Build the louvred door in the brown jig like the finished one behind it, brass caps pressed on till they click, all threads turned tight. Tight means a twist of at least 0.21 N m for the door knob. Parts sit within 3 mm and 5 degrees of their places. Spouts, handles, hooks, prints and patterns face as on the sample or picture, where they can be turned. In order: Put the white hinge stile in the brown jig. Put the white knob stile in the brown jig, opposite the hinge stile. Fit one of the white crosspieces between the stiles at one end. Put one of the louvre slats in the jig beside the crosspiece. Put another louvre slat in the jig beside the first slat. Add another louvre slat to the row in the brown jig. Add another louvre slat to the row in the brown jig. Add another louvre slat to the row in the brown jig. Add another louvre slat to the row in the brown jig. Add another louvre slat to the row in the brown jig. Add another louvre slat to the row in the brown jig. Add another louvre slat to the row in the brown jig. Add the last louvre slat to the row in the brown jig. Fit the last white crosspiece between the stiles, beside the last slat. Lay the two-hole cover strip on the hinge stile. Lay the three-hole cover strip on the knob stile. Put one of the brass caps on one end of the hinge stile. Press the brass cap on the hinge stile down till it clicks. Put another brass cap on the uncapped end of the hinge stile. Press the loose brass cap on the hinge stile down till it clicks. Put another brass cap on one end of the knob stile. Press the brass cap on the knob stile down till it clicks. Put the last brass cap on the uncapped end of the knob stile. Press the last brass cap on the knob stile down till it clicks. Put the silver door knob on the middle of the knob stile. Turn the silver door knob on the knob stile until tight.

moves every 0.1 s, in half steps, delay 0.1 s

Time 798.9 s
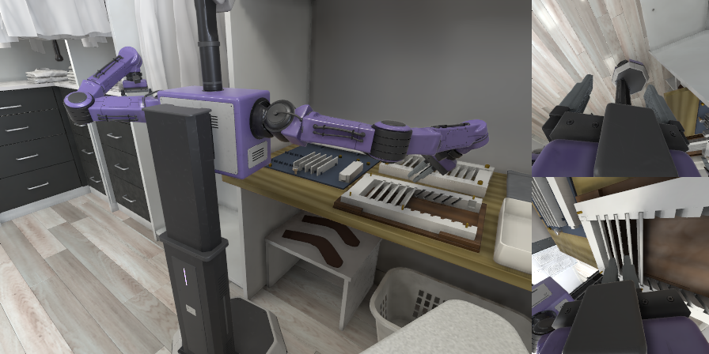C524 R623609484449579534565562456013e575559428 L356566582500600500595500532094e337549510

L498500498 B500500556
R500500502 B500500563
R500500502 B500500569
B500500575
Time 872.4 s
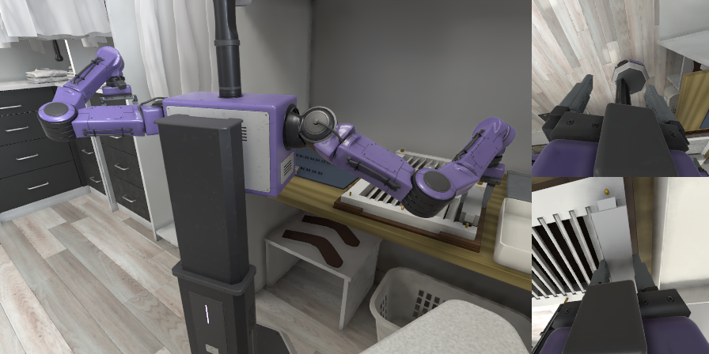C524 R656617448503600503580500440044e588581398 L361567532500600500589500546094e353549457

R500510500496500504500
R502512502494500505500
R502512502
R502514502
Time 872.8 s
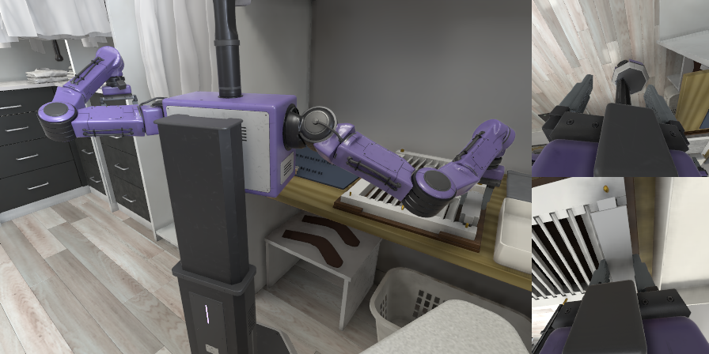C524 R656619448501600502580500440044e589581399 L361567532500600500589500546094e353549457

R500516500
R500518500
R500518500
R500518500
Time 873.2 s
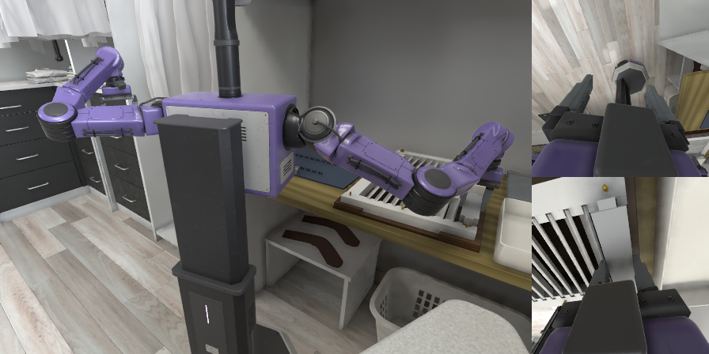C524 R656621448500600501580500440044e589580399 L361567532500600500589500546094e353549457

R500518500
R500518500
R500516500
R500512500e498508504
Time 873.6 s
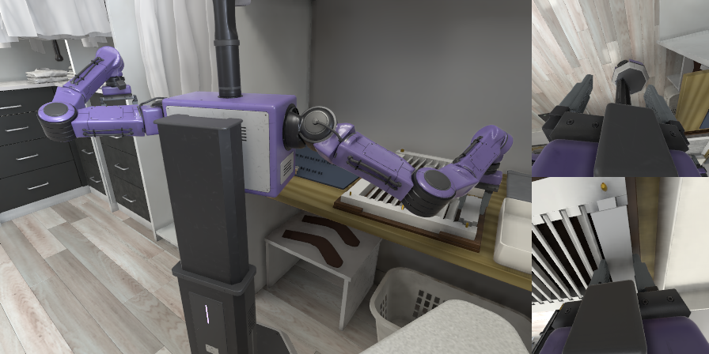C524 R656623448500600501580500440044e589581399 L361567532500600500589500546094e353549457

Re498508504
hold
hold
hold
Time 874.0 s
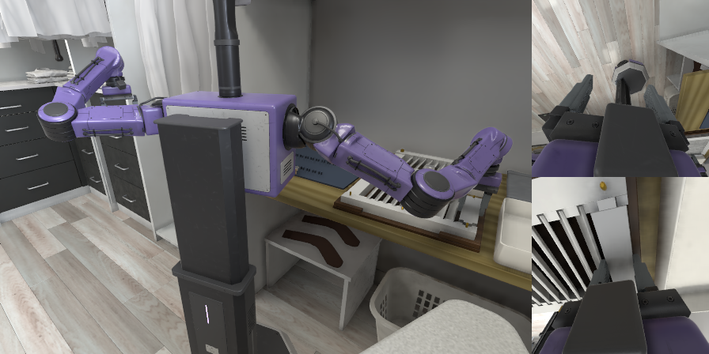C524 R656624448500600500580500440044e588582400 L361567532500600500589500546094e353549457

R500502500500500500510
R500502500500500500504
hold
hold
